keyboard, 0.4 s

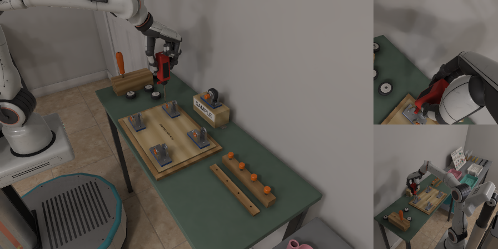R -105 450 936, -1 100 -2, 73 2 69, 35, tips 29 37 177, 33 95 178, 8 92 177, -15 61 80, -31 59 72. Base. Camera 665, -2 62 78, 100 3 0

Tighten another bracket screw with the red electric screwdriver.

> r5 s2 x15 thumb -2 0 0
